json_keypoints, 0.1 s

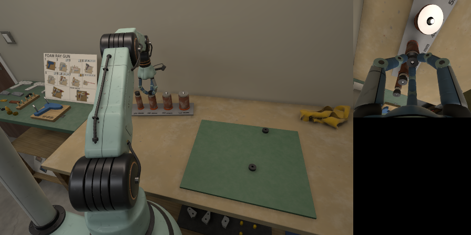R 625 209 124, 1 0 -100, -100 -6 -1, 25, tips 0 -20 147, 19 10 147, -18 10 147. Base. Camera -204 -253 664, 73 29 -62, 30 -95 -9
{"arm": {"points": [623.6, 209.0, 243.8, 647.2, 209.9, 124.0, 602.4, 207.2, 123.6], "thumb": [0.0, -19.7, 146.6], "index": [18.6, 10.3, 147.1], "middle": [-17.6, 10.5, 147.3]}, "base": [0.0, 0.0, 0.000]}

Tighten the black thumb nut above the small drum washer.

{"arm": {"points": [624.1, 208.9, 243.8, 646.3, 204.6, 124.0, 604.1, 211.8, 123.6], "thumb": [0.0, -16.6, 146.6], "index": [17.3, 10.5, 146.4], "middle": [-16.1, 9.5, 146.2]}, "base": [0.1, 0.1, 0.000]}
